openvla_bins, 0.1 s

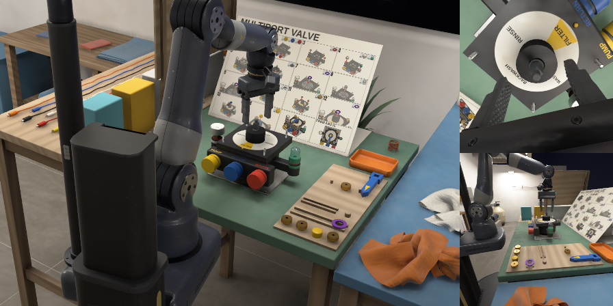R 75 -103 1644, -4 88 48, -83 24 -50, 65. Base. Camera 870, 4 -88 -48

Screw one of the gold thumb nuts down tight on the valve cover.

128 126 127 128 128 128 151 128 128 128
